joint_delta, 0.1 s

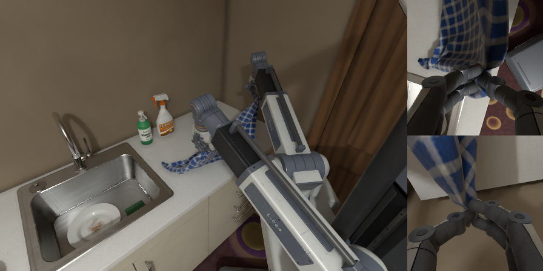R joints 80 112 124 -11 -94 -34, 106 -750 1155, -14 -34 -93, 68 -72 16, 0, tips 0 -8 143, 12 1 145, -12 2 145. L joints -50 112 113 11 -96 18, 372 -291 1142, 3 -32 -95, -81 55 -21, 0, tips 0 11 144, 12 1 145, -12 -2 144. Torso joints 666. Camera 323 340 1675, 6 -80 -60, -100 -7 -1

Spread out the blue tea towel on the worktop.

R509546494453447484500t500527482i500480488m500479487 L525548492542466473501t500471482i500522486m500519489
